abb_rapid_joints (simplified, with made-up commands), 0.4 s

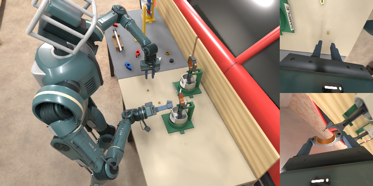R joints 37 24 -86 104 -64 -65 43, 476 20 217, 94 30 15, -5 57 -82, 94. L joints 65 71 -87 117 -107 75 -27, 365 312 124, 0 0 -100, -97 -25 0, 29. Torso joints 467. Base. Camera 392 -715 1170, -5 65 -76, 100 9 0
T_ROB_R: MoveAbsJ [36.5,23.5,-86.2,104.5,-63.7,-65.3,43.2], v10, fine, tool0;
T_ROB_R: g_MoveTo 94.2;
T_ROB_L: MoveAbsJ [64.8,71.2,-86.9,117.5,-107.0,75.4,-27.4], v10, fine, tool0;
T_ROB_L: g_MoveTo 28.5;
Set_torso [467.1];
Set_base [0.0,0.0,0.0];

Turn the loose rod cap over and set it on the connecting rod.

T_ROB_R: MoveAbsJ [36.4,19.0,-81.9,99.3,-70.9,-61.4,76.1], v150, fine, tool0;
T_ROB_R: g_MoveTo 84.4;
